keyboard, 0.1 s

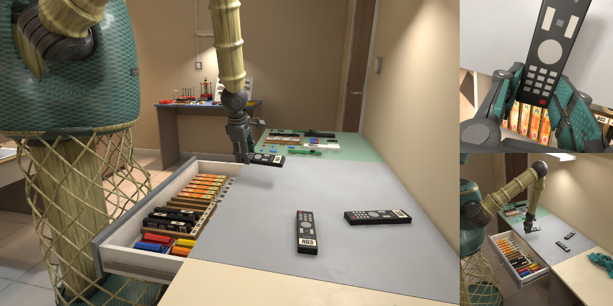R 51 318 949, 17 93 34, -39 38 -84, 43. Base. Camera 1214, 0 31 95, 100 1 0

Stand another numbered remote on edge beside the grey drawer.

> a6 w7 i5 e1 l3 x9
